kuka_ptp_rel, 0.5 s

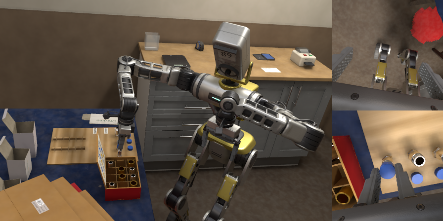R joints 102 63 -110 113 -96 80 -86, 419 -295 81, 8 -9 -99, -69 -73 1, 25. L joints 111 42 -85 110 -68 102 -109, 376 147 263, 0 0 -100, 0 -100 0, 110. Torso joints 363. Base. Camera 1339 521 995, -72 -47 -50, -59 80 11

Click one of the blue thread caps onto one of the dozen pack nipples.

R: PTP_REL {A1 -3.09, A2 -0.75, A3 -1.06, A4 -1.10, A5 -2.42, A6 -3.03, A7 0.47}
R: GRIP(0.2)
L: PTP_REL {A1 -0.09, A2 -0.28, A3 -0.10, A4 -0.44, A5 -0.09, A6 0.04, A7 -0.18}
